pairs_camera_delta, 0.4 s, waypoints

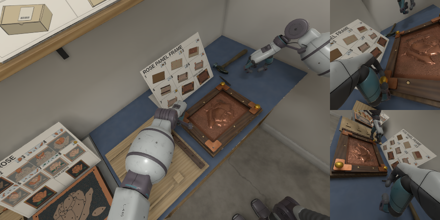R 507 -217 872, 16 52 84, -99 8 14, 11, tips 24 36 133, 26 81 135, 8 54 93. L 94 43 862, 17 47 86, -27 87 -42, 9, tips 25 -38 133, 26 -79 135, 9 -55 79. Base. Camera 1607, -16 -52 -84

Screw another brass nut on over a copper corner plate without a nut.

R: position x=+0 y=+0 z=+0 grip=+1 thumb thumb_x=+0 thumb_y=+0 thumb_z=+0 index index_x=+0 index_y=+0 index_z=+0 middle middle_x=+0 middle_y=+0 middle_z=+0 | L: position x=+1 y=-1 z=+1 rotation rx=+3.4 ry=+12.3 rz=+19.4 grip=-9 thumb thumb_x=+1 thumb_y=-5 thumb_z=-2 index index_x=+1 index_y=+6 index_z=-2 middle middle_x=+0 middle_y=+0 middle_z=+0 | base forward=+0 left=+0 turn_left=+0.0
